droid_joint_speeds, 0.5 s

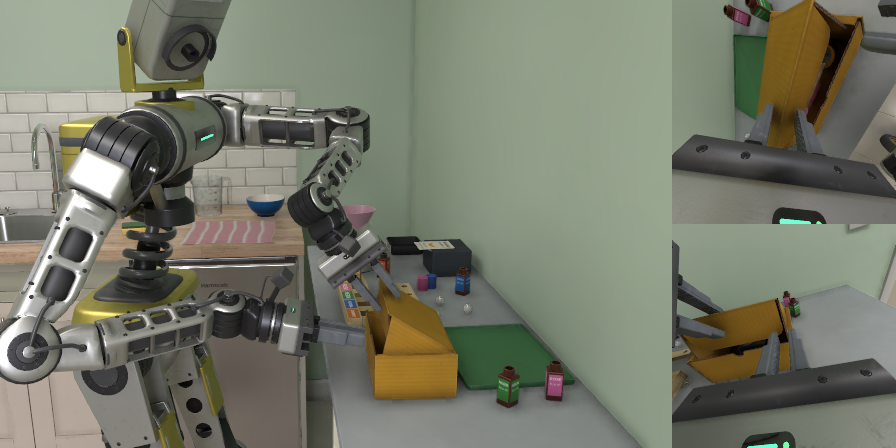R joints -24 34 -26 129 -51 -34 70, 394 -176 933, 97 13 -19, 13 -99 0, 14. L joints 89 -2 -109 100 51 -87 27, 434 -61 956, 60 8 -79, -79 -11 -61, 30. Torso joints 469. Base. Camera 471 -1163 1366, -11 96 -25, 99 11 0

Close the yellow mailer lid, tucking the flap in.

[0.01, 0.01, 0.00, 0.02, 0.03, -0.02, -0.02, 0.87, -0.04, -0.18, -0.27, 0.04, -0.32, -0.16, 0.36, 0.73, -0.007, 0.000, 0.000, 0.000]
